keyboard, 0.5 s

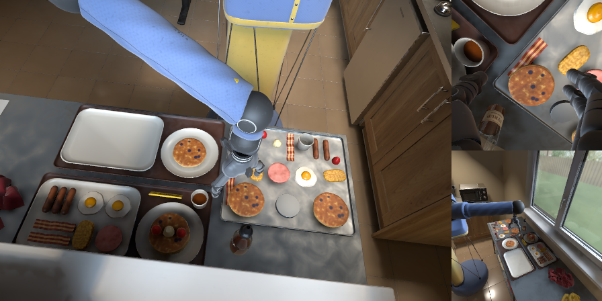R 91 834 380, 1 100 2, 82 -2 57, 132, tips 0 -78 177, 15 76 178, -15 76 178. Base. Camera 938, 6 86 51, 100 -7 0

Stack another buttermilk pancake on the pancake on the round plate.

> d48 f11 s44 x1
